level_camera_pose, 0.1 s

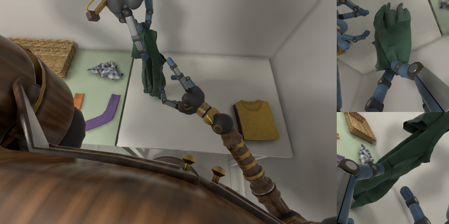R 0 580 396, -72 7 69, 70 0 72, 53, tips 0 -37 179, 146 0 158, 0 36 179, -146 0 158. L -87 362 478, 21 96 20, -97 23 -6, 0, tips 0 8 180, 115 0 177, -4 -11 183, -115 0 177. Base. Camera 870, 0 91 41, 100 0 0
R500645349428507569570500572053t500500500i500500500m500500500r500500500 L478591370521596520403523494000t500500500i500500500m500500500r500500500 B500500500

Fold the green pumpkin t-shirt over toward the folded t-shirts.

R498642348430513570571500571054 L478590370t500472481m504543469r499500500
